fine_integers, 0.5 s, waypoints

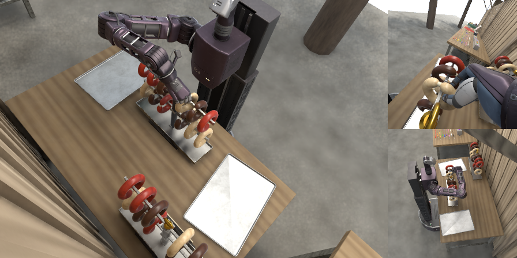R 299 61 317, -28 3 -96, 10 99 0, 10, tips 15 23 104, 13 54 105, 6 37 53, -8 35 48, -18 34 44. Base. Camera 796 439 1158, -43 -27 -86, -68 72 12
29902,6114,31725,-1497,-28503,-176,1015,1544,2273,10411,1263,5366,10528,554,3729,5343,-826,3461,4790,-1801,3367,4366,0,0,0

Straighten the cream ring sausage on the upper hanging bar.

29886,6049,31608,-1618,-28488,-212,1647,1511,1762,10431,1248,5883,10556,556,3685,5370,-824,3383,4771,-1809,3392,4442,7,-6,0
